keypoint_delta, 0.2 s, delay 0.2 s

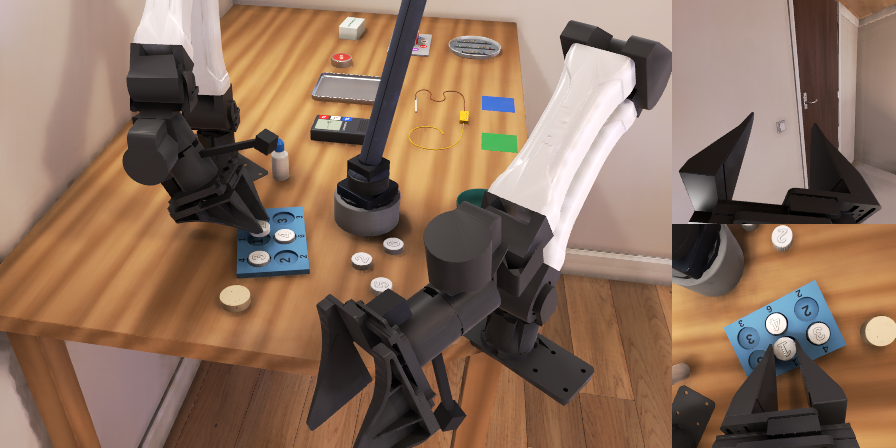R -109 571 770, 45 89 -8, -17 -1 -99, 29. L 3 521 367, -79 27 -54, 46 -31 -83, 75. Camera 612, 0 60 80, 100 0 0

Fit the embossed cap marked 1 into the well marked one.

R498505497499500496500500505
